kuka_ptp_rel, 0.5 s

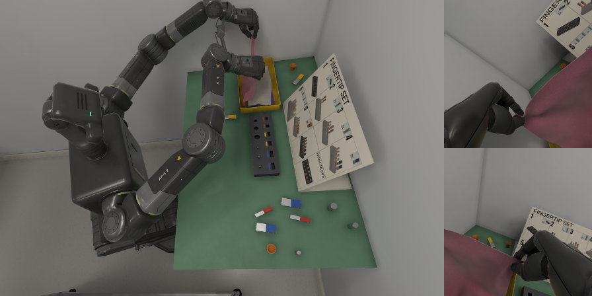R joints 116 -11 -94 55 57 -79 100, 657 138 204, 34 19 -92, 87 -43 23, 0, tips 14 40 125, 20 52 126, 6 45 63, -10 43 56, -22 41 51. L joints 104 41 -71 56 80 -60 -12, 734 334 211, 29 6 -95, -89 39 -25, 0, tips 12 -38 125, 17 -52 126, 6 -45 63, -10 -43 56, -22 -42 51. Torso joints 200. Base. Camera 366 -441 846, 5 46 -89, 92 -38 -14

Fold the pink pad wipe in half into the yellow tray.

R: PTP_REL {A1 -0.34, A2 -0.23, A3 0.17, A4 -1.30, A5 0.32, A6 0.30, A7 -1.14}
L: PTP_REL {A1 -0.01, A2 -0.90, A3 0.09, A4 -1.42, A5 0.12, A6 -0.05, A7 -0.56}
L: GRIP(0.4)
